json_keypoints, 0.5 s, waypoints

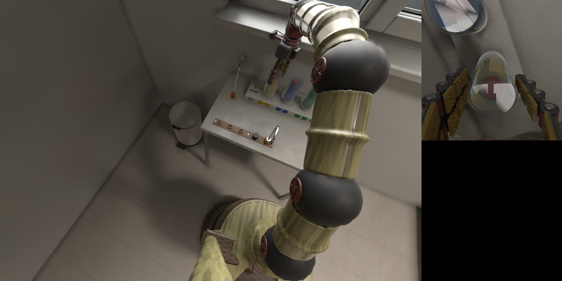R 740 112 876, -1 0 -100, -89 45 1, 68. Base. Camera 38 212 1504, 41 13 -90, 31 -95 0
{"arm": {"points": [740.8, 112.5, 995.9, 778.8, 92.6, 875.6, 700.6, 131.8, 876.2]}, "base": [0.0, 0.0, 0.000]}

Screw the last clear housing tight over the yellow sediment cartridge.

{"arm": {"points": [738.6, 112.1, 997.8, 782.1, 111.7, 877.8, 694.7, 111.9, 877.9]}}
